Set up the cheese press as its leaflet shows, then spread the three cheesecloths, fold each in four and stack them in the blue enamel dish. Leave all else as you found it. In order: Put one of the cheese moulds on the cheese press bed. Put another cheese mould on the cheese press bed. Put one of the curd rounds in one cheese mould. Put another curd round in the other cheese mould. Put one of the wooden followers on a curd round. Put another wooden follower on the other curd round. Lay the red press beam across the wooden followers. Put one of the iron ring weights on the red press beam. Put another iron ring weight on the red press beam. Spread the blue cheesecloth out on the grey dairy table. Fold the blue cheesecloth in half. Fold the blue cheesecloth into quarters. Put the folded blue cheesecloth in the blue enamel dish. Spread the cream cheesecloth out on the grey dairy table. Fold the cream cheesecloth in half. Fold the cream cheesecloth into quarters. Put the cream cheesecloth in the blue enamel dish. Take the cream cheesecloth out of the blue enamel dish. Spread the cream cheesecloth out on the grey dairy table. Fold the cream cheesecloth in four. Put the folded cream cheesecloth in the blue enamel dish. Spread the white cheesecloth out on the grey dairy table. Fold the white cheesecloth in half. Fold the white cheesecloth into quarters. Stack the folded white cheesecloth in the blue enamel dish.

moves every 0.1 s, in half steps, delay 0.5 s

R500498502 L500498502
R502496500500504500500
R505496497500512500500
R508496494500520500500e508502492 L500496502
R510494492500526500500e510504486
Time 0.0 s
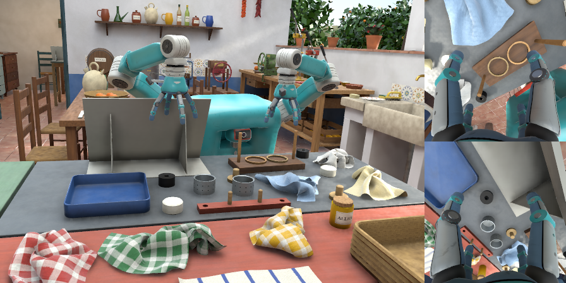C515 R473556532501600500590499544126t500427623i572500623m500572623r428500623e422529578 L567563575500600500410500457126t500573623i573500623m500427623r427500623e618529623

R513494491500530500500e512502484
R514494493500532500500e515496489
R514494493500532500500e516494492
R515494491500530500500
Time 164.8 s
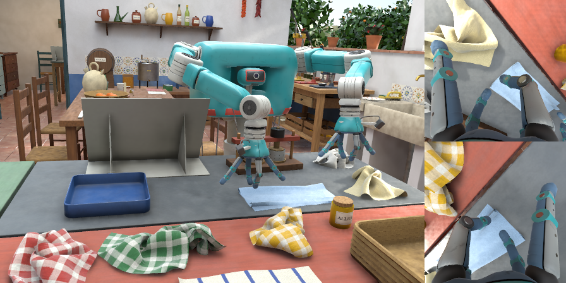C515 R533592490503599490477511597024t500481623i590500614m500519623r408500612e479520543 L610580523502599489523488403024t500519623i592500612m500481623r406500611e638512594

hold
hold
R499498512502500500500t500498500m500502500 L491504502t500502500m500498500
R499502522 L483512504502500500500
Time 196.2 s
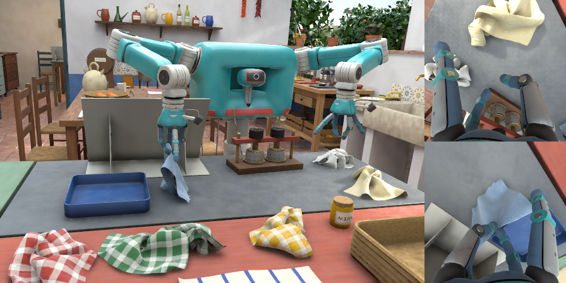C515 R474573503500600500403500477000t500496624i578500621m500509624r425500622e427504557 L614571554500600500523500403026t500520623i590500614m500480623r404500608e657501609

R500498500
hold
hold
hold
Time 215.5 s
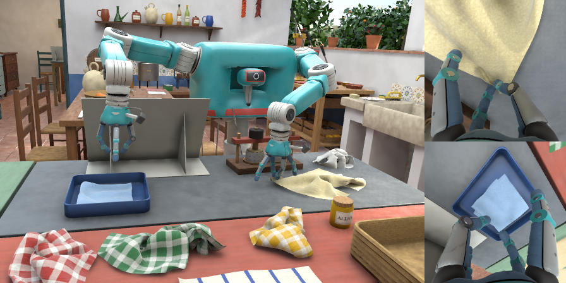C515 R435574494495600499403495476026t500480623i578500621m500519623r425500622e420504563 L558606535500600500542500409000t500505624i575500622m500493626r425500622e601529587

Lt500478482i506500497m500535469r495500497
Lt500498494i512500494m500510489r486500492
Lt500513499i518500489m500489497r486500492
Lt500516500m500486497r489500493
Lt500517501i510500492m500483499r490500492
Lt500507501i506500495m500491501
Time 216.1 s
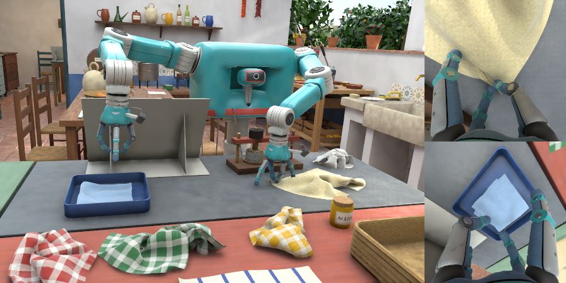C515 R435574494495600499403495476026t500480623i578500621m500519623r425500622e420504563 L557608535500600500544500410000t500505624i575500622m500493626r425500622e601529587

Lm500497501r494500495
hold
Lt500499500
Lt500499500
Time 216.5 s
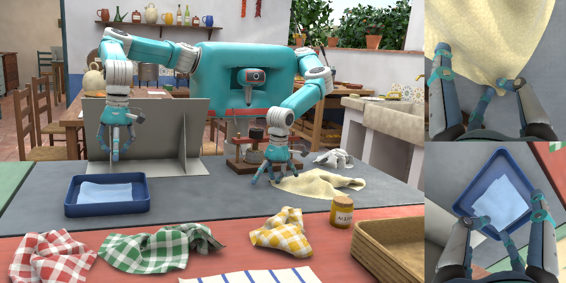C515 R435574494495600499403495476026t500480623i578500621m500519623r425500622e420504563 L557608535500600500544500410018t500517623i592500612m500485622r411500614e601530587

hold
hold
R521496507500508498500i518500487m500501500r479500486 L501484502500498500500
R544494515499518498500 L501470502
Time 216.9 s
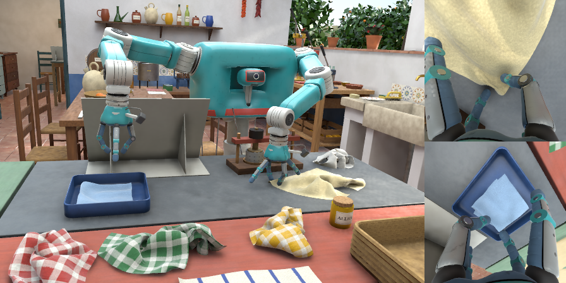C515 R435574494495600499403495476026t500480623i578500621m500519623r425500622e420504563 L557608535500600500544500410027t500521623i596500608m500480623r403500608e601530587

R569492521499526498500i515500489 L503458503500498500500
R584492527499532498500 L506452508500498500500
R592492529501532496500r497500498 L517454514500498500500
R594492529501532496500 L528460519500496500500
R595494532501532496500 L536470523500494500500
R595496532499532498500 L541480527500494500500
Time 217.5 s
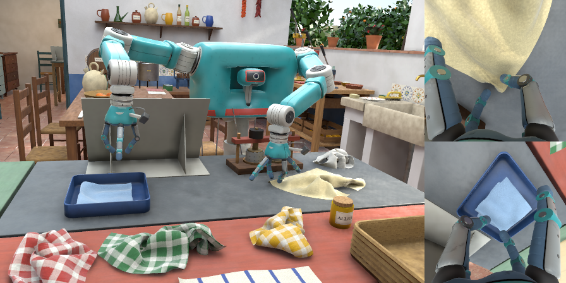C515 R442574495496600499401496485026t500480623i592500612m500520623r409500612e420504563 L557604535500600500545500411027t500520623i596500608m500480623r403500608e603526587

R593498531499532498500 L542486529500494500500
R593500533499532498500 L542486529
R589504532500532498500 L542486529500496500500
R587506532500534498500e544500474 L542486529500494500500
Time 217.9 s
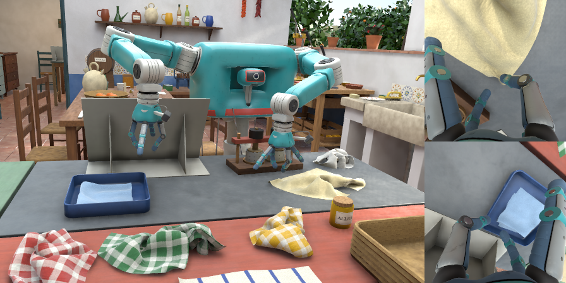C515 R462572501498600500400498509026t500480623i596500609m500520623r403500608e424503560 L562595538500600500547500412027t500520623i596500608m500480623r403500608e613519586

R585510533500534500500e545502474 L544486531500494500500
R586512534500534500500e552502474 L544488531500496500500
R588512534500534500500e558504473 L542492531500496500500
R592512537500532500500e562508474 L539496532502494500500e543484517
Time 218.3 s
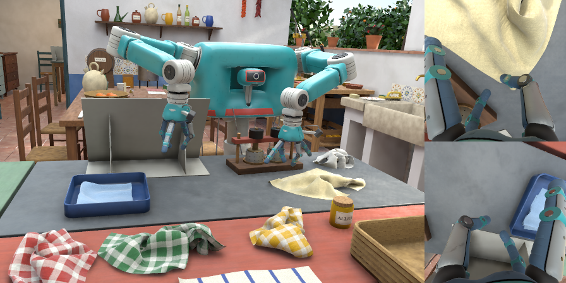C515 R482573508500600500405500532026t500480623i596500609m500520623r404500608e431503555 L571593544500600500550500414027t500520623i596500608m500480623r403500608e625515589

R590512537498532500500 L539498534502494500500
R586514534498532500500 L538500536500494500500
R577514531500532500500 L538506538500494500500
R571514528500532500500 L538508538500494500500
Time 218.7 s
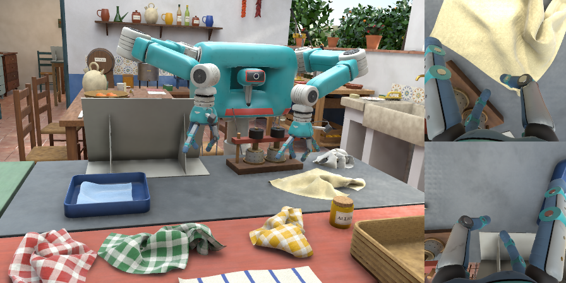C515 R501576514500600500416500554026t500480623i596500609m500520623r404500609e442504549 L580591550500600499554499416027t500520623i596500608m500480623r403500608e635511593

R573520528500524498500 L536510538500494500500
R581528530500516498500 L534512537500494500500
R583538531500510500500 L534514537500494498500
R581544530498506500500 L534514537500494498500
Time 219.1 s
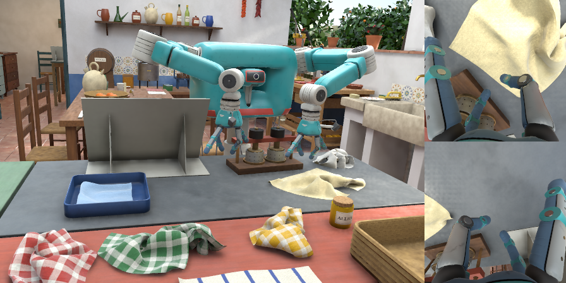C515 R520579522500600500431500572026t500480623i596500609m500520623r404500609e456506544 L589591558500600500558500418027t500520623i596500608m500480623r403500608e644509597

R573544528498504500500 L531512534500494500500
R564540526500504500500 L527508531500496500500
R549532520500504500500 L522506526500496500500
R534522514 L516504518
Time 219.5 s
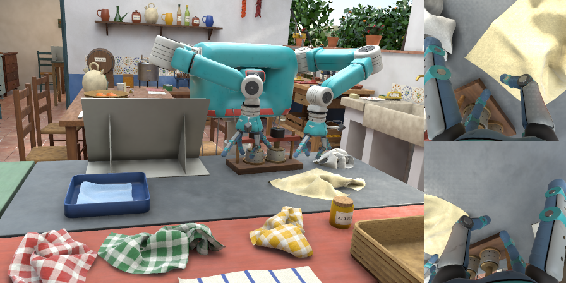C515 R537585528500600501444499583026t500480623i596500609m500520623r404500609e471511542 L597594565500600500561500421027t500520623i596500608m500480623r403500608e652509603

R519510507499502498500 L506502510
hold
hold
R498496501
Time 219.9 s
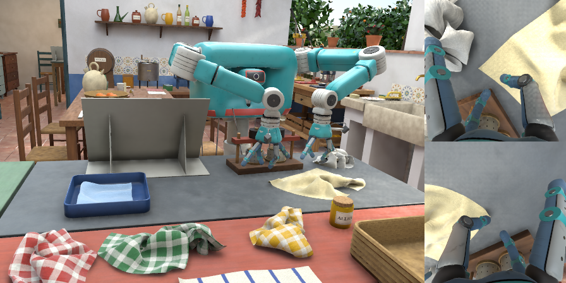C515 R552595533499600501447499585026t500480623i596500609m500520623r404500609e485518543 L603597572500600500564500423027t500520623i596500608m500480623r403500608e657510608

hold
L500496502
R500502502 L500500502
R502510500 L499510506
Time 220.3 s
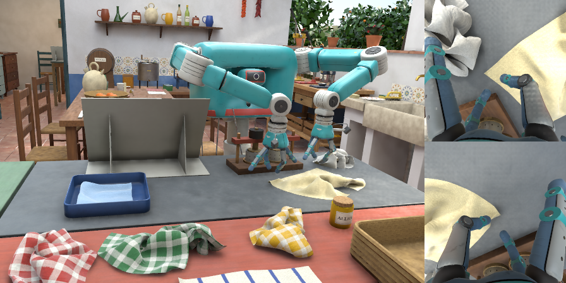C515 R556597534500600500448500585026t500480623i596500609m500520623r404500609e488520544 L605598574500600500565500424027t500520623i596500608m500480623r403500608e658510609

R504520501 L498520508
R506530501 L498528510
R506534501 L498532508e492516492
R503530503 L499530506e492514492
R501524502 L497524503e493520494
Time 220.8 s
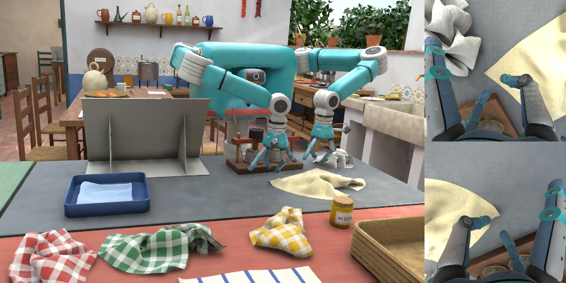C515 R556598534500600500448500585026t500480623i596500609m500520623r404500609e488520544 L605598574500600500565500424027t500520623i596500608m500480623r403500608e658510608

R500520502 L499518504e497516497
R500510500 L500510502e500510500
R500504502 L500504502e500506500
Rt500499500
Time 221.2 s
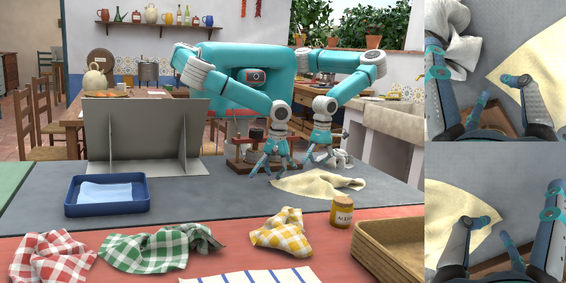C515 R557604534500600500448500585026t500480623i596500609m500520623r404500609e490525545 L605605575500600500565500424027t500520623i596500608m500480623r403500608e657514607

hold
hold
Rt500504500m500496500 Lt500495500m500505500
hold
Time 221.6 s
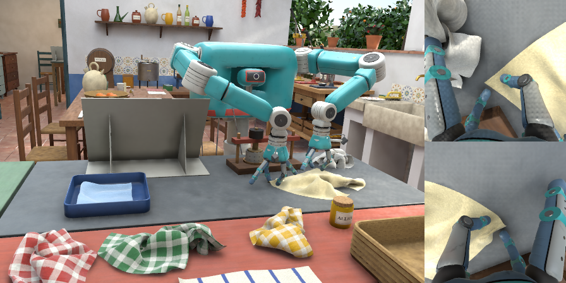C515 R557608534501600500448500585026t500481623i596500609m500520623r404500609e491527546 L604608575500600500565500424027t500520623i596500608m500480623r403500608e657516607

Rm500496500
Rt500503501m500495500 Lt500496500m500505500
Rt500503501 Lt500496500m500505500
Rt500504501m500495500 Lt500496500m500505500
Rt500504500m500495500 Lt500496500m500505500
Rt500504500m500495500 Lt500496500m500505500
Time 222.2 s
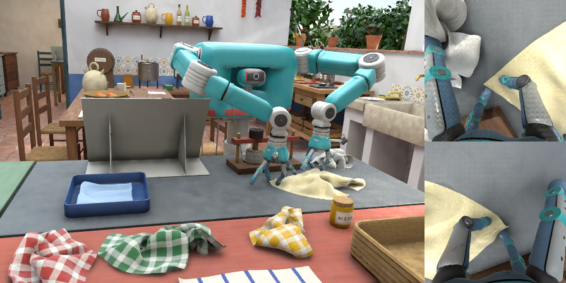C515 R557608534501600500448501585020t500484622i596500609m500518623r404500609e491527546 L604608575500600500565500424019t500516623i596500608m500483623r403500608e657516607

Rt500504500m500495500 Lt500496500m500505500
Rt500504500m500495500 Lt500496500m500505500
Rt500504501m500495500 Lt500496500m500505500
Rt500504501m500494500 Lt500496501m500506500
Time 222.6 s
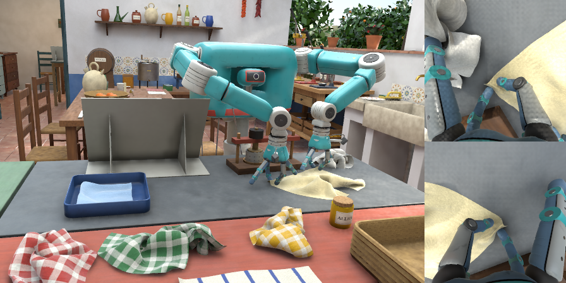C515 R557608534501600500448501585011t500489623i596500609m500513623r404500609e491527546 L604608575500600500565500424010t500511623i596500608m500487623r403500608e657516607

Rt500505500m500493501 Lt500495500m500507502
Rt500501499m500492501 Lt500499499m500508501
Rt500515491i498500501m500479487r501500501 Lt500485491i498500502m500521486r502500502
Rt500527481i495500504m500466470r504500503 Lt500473481i495500504m500536469r505500504
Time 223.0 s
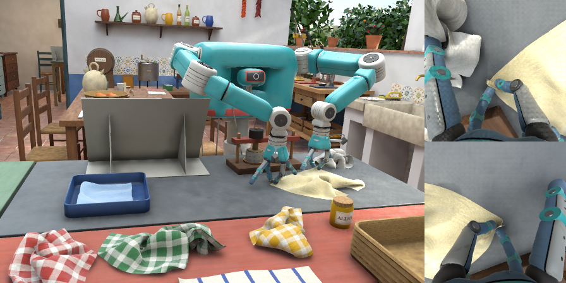C515 R557608534500600500448500585002t500493623i596500609m500509624r404500609e491527546 L604608576500600500565500424001t500507623i596500608m500492624r403500608e657516607

Rt500535471i495500504m500460452r506500505 Lt500465471m500543452
Rt500533472i495500504m500459454 Lt500467472i495500504m500544453r505500504
Ri495500504m500459456r505500504 Lt500470474i495500504r505500504
Rt500529474i494500504m500461458r505500504 Lt500472476i495500504r505500504
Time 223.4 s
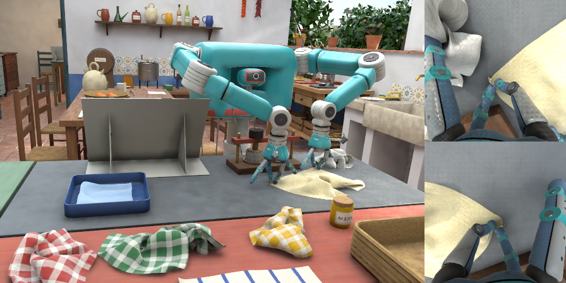C515 R557607534500600500448500585000t500492625i596500609m500506627r404500609e491527546 L604607576500600500565500424000t500508625i596500608m500495627r403500608e657516607

Ri494500504r506500504 Li494500504r506500504
Ri494500504r506500504 Li494500504r506500504
Ri494500503r504500502 Li494500504r506500504
Ri494500503r504500502 Li494500503r506500503
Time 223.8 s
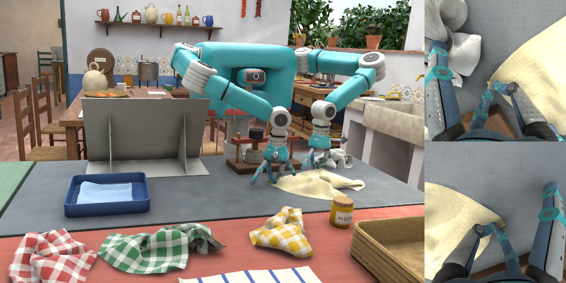C515 R557608534500600500448500585000t500498623i590500613m500505624r409500613e491527546 L604607575500600499565500424000t500502622i591500612m500493627r409500612e657516607

R500500502i494500503r504500502 L503504505i495500503r505500503
R498490501i495500502r505500503 L503494503
R498478501i496500502r505500502 L502482500i496500502r504500502
R498464500 L499466496500502500500i497500501r502500501
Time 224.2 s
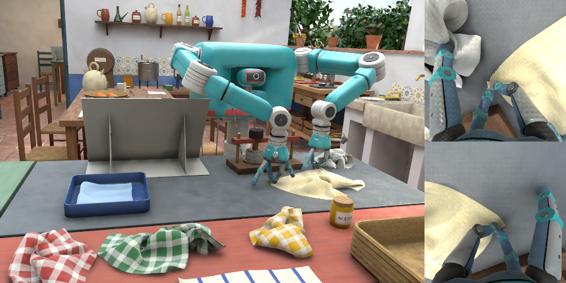C515 R557608534501600500448500585000t500498623i584500618m500505624r416500618e491527546 L604607575500600499565500424000t500502622i585500617m500493627r415500617e657516607

R496456499r502500501 L500454492
R495454497r502500501 L499452487500504500500i498500501r502500500
R491454494 L498456483502506500500i498500501
R489458493 L497460481r502500501
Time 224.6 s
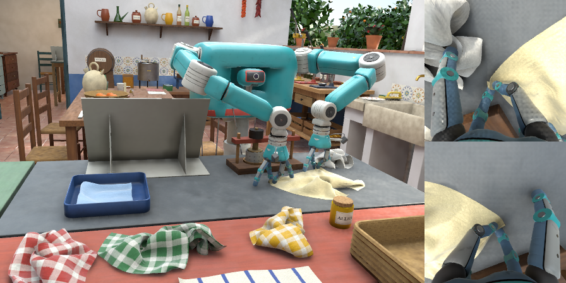C515 R557607534500600500448500585000t500498623i577500621m500505624r420500620e490526545 L604607575500600500565500424000t500502622i580500620m500493627r420500620e657515607

R491464494 L496464483500502500500
R495472495 L499472487500502500500
R497480497 L500480492500502500500
R496488499
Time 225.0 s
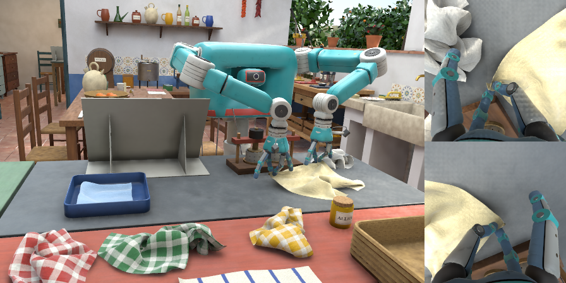C515 R556598533501600500448500585000t500498623i575500622m500505624r424500622e488520544 L604598573500600500563500422000t500501622i577500621m500493627r423500621e657510608

hold
hold
L500498502
hold
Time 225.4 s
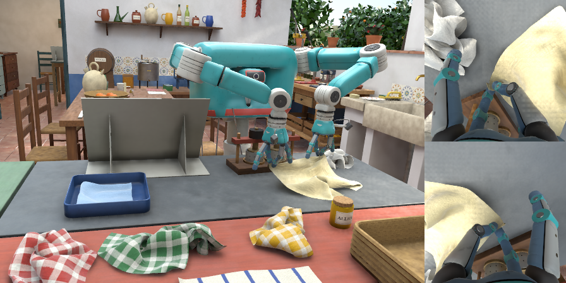C515 R555592532501600500448500585000t500498623i575500622m500505624r425500622e486517544 L604592569500600500561500421000t500501622i576500622m500493627r424500622e657507607

hold
R495486497500502500500 L496484491498502500500
R488472491498504500500 L495470478496506499500
R481456485494504499500 L492456465494508499500
R478446480494506499500 L490446458492510498500
R476442480494506499500e474460498 L489440454490510498500e480468489
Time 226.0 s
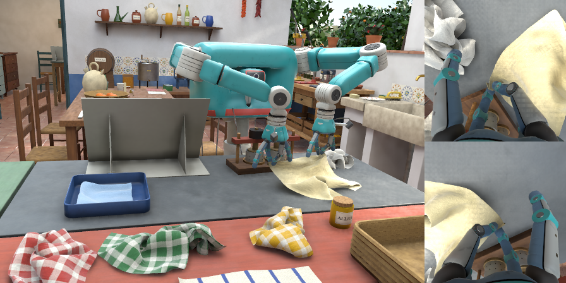C515 R554591531500600500448500585000t500498623i575500622m500505624r425500622e486516543 L604591569500600500561500421000t500501622i575500622m500493627r425500622e657507607

R474444479494506499500e471460499 L488442456492510498500e478468488
R475444477494506499500 L487442453492510498500
R477444476494506499500 L489442454492510498500
R480444474494506499500 L491444452492510498500
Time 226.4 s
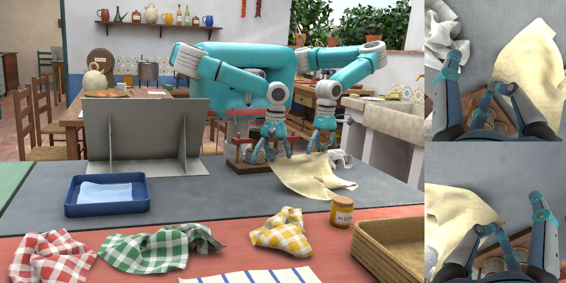C515 R552585529501600497450503587000t500498623i575500622m500505624r425500622e481511543 L603585563500600497558497418000t500501622i575500622m500493627r425500622e654503606

R480444474494506499500 L489444452490510498500
R478444474493508496500 L489444452487510495500
R478444472491510496500t500529475 L489444452485510494500
R480446472489510495500 L489444452483512494500
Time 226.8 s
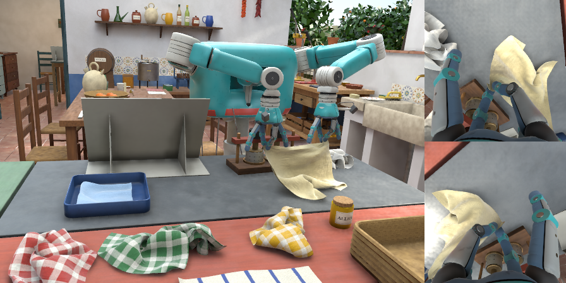C515 R546573524502600493454507589000t500498623i575500622m500505624r425500622e475504543 L600572552501600491551491414000t500501622i575500622m500492627r425500622e650496604

R480446470489510495500 L492446451483512494500
R480446470491510496500 L490448450485512494500
R481446469491510496500 L490446450485510494500
R483446469491510494500 L490446450485510494500t500475478
